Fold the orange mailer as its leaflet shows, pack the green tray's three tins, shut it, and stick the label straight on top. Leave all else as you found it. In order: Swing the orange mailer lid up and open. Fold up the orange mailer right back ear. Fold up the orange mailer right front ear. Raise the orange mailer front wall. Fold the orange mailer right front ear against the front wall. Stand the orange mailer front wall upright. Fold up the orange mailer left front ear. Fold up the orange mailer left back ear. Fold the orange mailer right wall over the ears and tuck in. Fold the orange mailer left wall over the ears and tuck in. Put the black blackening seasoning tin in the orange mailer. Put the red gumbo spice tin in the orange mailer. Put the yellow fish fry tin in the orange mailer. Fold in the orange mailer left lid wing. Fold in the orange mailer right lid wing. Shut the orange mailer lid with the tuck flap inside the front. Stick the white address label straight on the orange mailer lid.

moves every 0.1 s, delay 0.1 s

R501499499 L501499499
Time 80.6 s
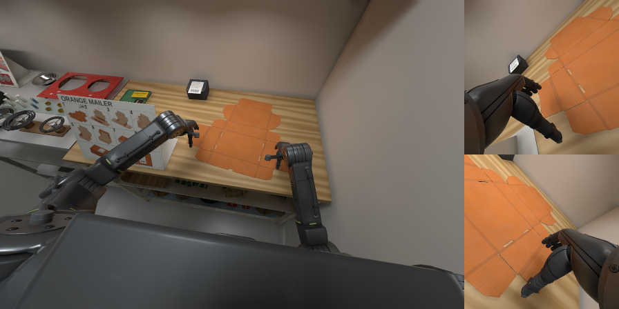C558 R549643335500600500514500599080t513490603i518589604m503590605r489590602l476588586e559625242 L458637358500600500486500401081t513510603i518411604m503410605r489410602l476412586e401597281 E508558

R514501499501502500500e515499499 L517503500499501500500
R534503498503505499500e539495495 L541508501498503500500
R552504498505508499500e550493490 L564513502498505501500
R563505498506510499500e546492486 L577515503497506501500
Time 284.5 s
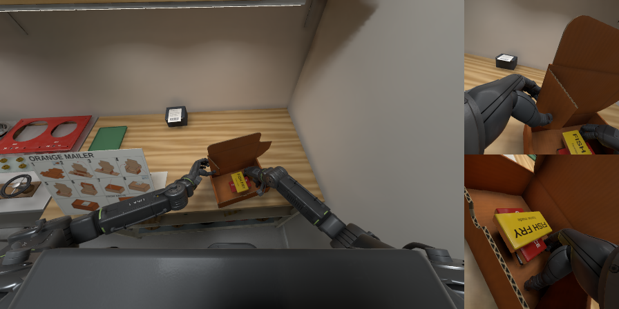C556 R524680331499600502432498574068t512497605i517577606m503579605r490583602l477583589e583619255 L481645331573557537541505409031t511480605i518437605m504436606r489437602l477438592e396603258 E500556

Rt501503500i500504499 L514499511t502498500m500499500r500501500l500505500
Rt501503501 L511498511t503488497i500508499m500504499r500503499l500502500
Rt501503501m500503500 L508499510t505471488i499519496m500510498r501505499
L507499510t504477491i499514497m500508498r501504499
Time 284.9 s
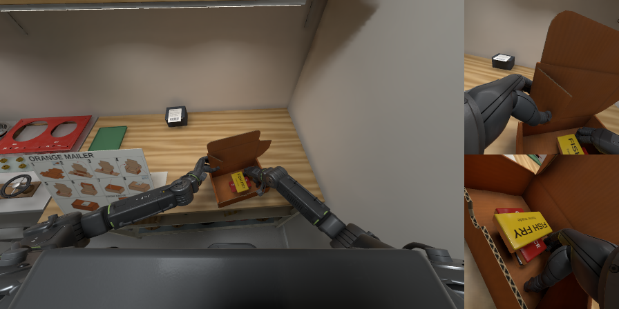C556 R524680331499600502432498574071t511496604i517580605m503579605r490583602l477583589e583619255 L484645334573557537541505409017t512470602i518442605m504440605r489439602l476441592e399604261 E500556

L505499509t502483493i500512497m500508498r501505499l501503500
Rt501503500i500501500 L504498506t500493498i500512497m500505499l501502500
Lt501492498i500514496m500506499
Lt502489496m500506499r500502500l500502500
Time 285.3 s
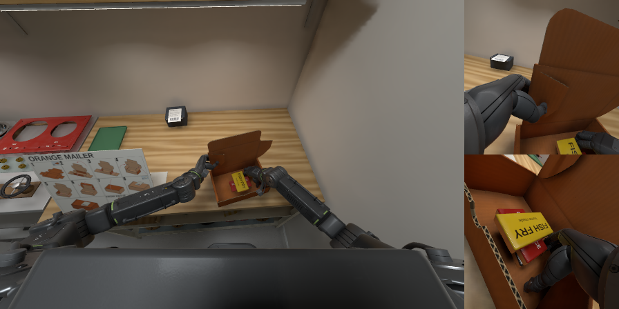C556 R524680331499600502433498574073t511495604i517581605m503580605r490583602l477583589e583619255 L485645337573557537542505409003t512462600i517448604m504446604r490443601l477442592e400605262 E500556

Rt501503501 L503499500t502486494i500514495m500507498
Lt503484492i500515494m500508497r500502500
Lt503483492i499516494r500503500l501502499
Lt503482491l501503499
Lt503481490i499517493m501509497r500503499
Lt503480489i500518492r500504499l500502500
Lt504479489i500519492m501510496
Lt504478488
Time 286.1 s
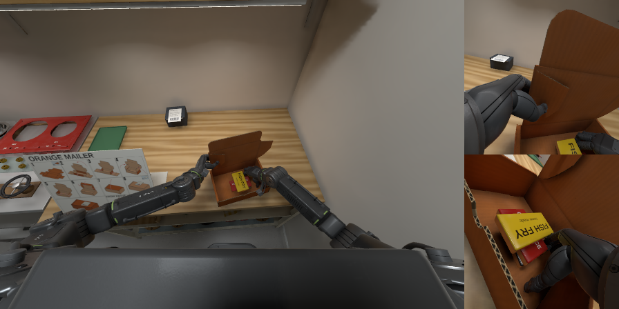C556 R524680331499600502433498574073t511495604i517581605m503581605r490583602l477583589e583619255 L485645337573557537541505409001t512462601i518449604m504447604r490445602l477443592e401605262 E500556

Lt504477486i497519491m500511495r500504499
Lt504475485i494518492
Lt504474484r500505499
L503499500t504478488i493517492m500509496r500504499
L503499506500502500500t501491496i497505498m500503499r500501499l500501500
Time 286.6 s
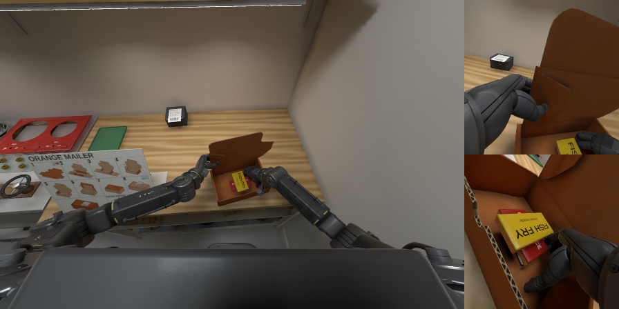C556 R524680331499600502433498574073t511495604i517581605m503581605r490583602l477583589e583619255 L485645337574557537541505409001t512463601i524451604m504448604r490446602l477444592e400605262 E500556

L502499512500504500500t500501500i500499500m500499500r500499500l500499500
L497499509i500498500r500498500l500498500
L491500500t500502500i501499500m500498500r500498500l500497500e491491500
L481501492500501501500t500502500i500499500m500497500r500497500l500497500
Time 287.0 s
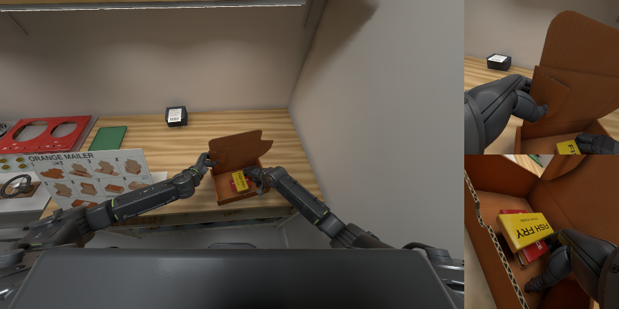C556 R524680331499600502432498574073t511496604i517581605m503581605r490583602l477583589e583619255 L484644339575557534538505408005t512465602i525448605m504447604r490444602l477442592e399603263 E500556

R502505497 L472501484501501502500t500508501i500495500m500494500r500495500l500495500
R503491497502502501500 L466503465508506510500t501517501i497489500m500489500r500490500l500491500
R504472497504506501500 L465506444515511520500t501526501i494482500m500485501r500487500l500487500e468480459
R510449499504516503500 L479507424518514529500t501523501i491477498m500483500r500484501l500487499e472482458
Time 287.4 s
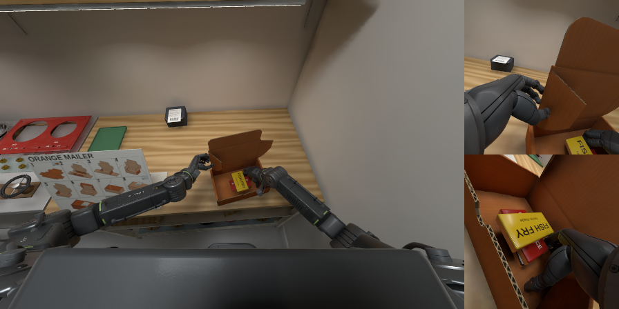C556 R524679330499600502433498574071t512497605i517581605m503581605r490583602l477583589e583619253 L475645332572560534535510407028t512478603i524438605m504437605r490436602l477434592e391598254 E500556

R518434501503526504500t501499500i500501500m500501500 L496507414517514534500t500519501i494479499m500482500r500484500l500488497e483489465
R534434507500534508500 L517505422514514535500t500512500i498490500r500487500l500492497
R551442513498538511500 L535502439511514534500t500507500m500495500r500493499
R564453521497540514500 L554498471506517532500i501502501r500499500
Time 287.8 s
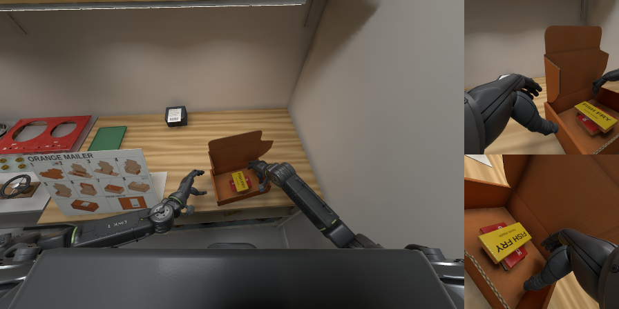C556 R531660332494600505456493590073t513497605i517582605m503582605r490583602l477583589e586620247 L473648308553577537512536408072t512501604i517416605m504418605r490417602l477420589e388597246 E500556

R569461528497541515500 L569495500502520531500e544535541
R559466539496531518500 L570499522501519532500r500501500e556534557
R544469550495518521500 L562508532502515535500e564529561
R524470563495501526500e503484556 L542524535506507540500l500501501
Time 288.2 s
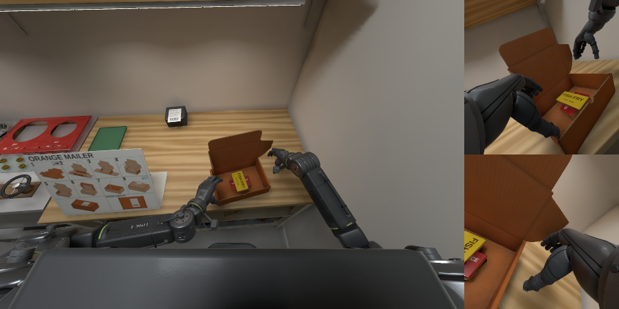C556 R551646344475597505497494600073t513497605i517582605m503582605r490583602l477583589e587618249 L494649309526591532478538410073t513503604i518418605m504418605r490418602l477419589e403609260 E500556

R509470572495488530500e497477573 L523537535508500542500e566527526
R496469575496481533500e486470584 L505547529499493531500l500499500e554527500
R488469572498479534500 L493551522486487514500e538522490
R477478552498486534500 L485553514475483501500
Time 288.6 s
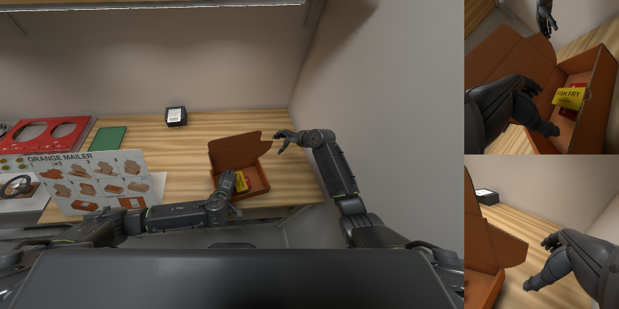C556 R551639363448585494485498599073t513497605i517582605m503582605r490583602l477583589e584610273 L499660318492593535467531411072t513503604i518418605m504418605r490418602l477418589e421617264 E500556

R468492530497496533500 L483552510472481494500
R469515510497502526500 L486545506478485493500
R478533498497504519500 L491537502
R490532488498503511500 L495524500
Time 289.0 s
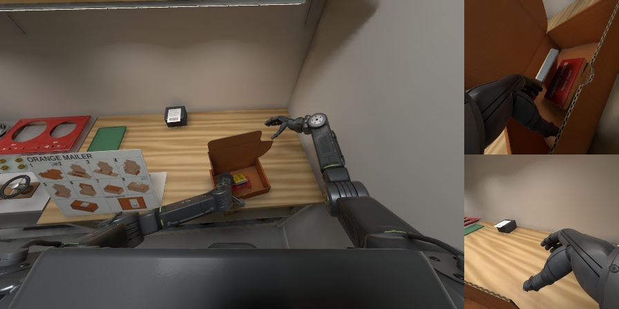C556 R543637374423563487480495598073t513497605i517582605m503582605r490583602l477583589e575607282 L495677321493599507485506401073t513503604i518418605m504418605r490418602l477418589e427619263 E500556

R498520482
R503509476
R505504474
R504502479
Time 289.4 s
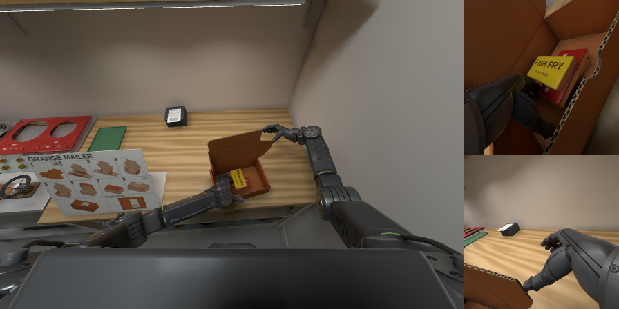C556 R541644369419557488482495598073t513497605i517582605m503582605r490583602l477583589e575611277 L494680322494600503487502401074t511505604i518418605m504418605r490418602l477418589e427619264 E500556

Lt502498501
R500500493 Lt503498501
Rt499498499 L497507498t503497501
Rt500497499
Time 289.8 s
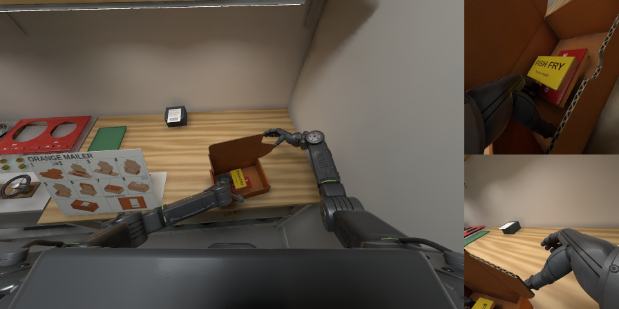C556 R543644365419557488482495598071t513499605i517582605m503582605r490583602l477583589e576613274 L494680322494600503487502401074t511505604i518418605m504418605r490418602l477418589e427619264 E500556

Lm499499500
R499500494t500502499i500495500m500494500r500495500l500498501 Lt503496501
R501501483500501500500t500504500 Lt504496501
R500502473500502500500t500505500i500495500m500495500r500495500l500498501 Lm500499501
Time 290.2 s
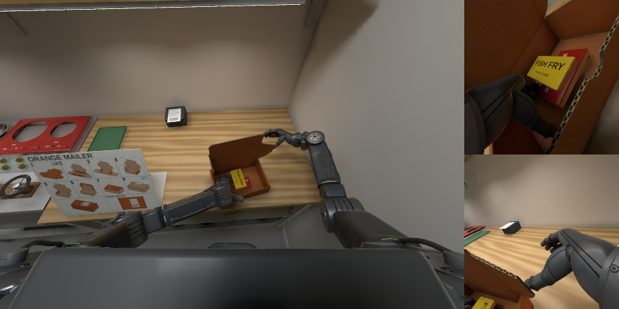C556 R543644364419557488482495598066t513501604i517579605m503579605r490580602l477582589e576614272 L494680322494600502487502401074t511505604i518418605m503418605r490418602l477418589e427619264 E500556

R496502468t500505500i500495500m500495500r500495500l500497501
R490502467t501504500i500495500m500495500r500495500l500496502 Lt504495501
R484502469t501503500i500495500m500495500r500495500 Lt505495501
R480502473t501504500i500495500m500495500r500495500l500494501
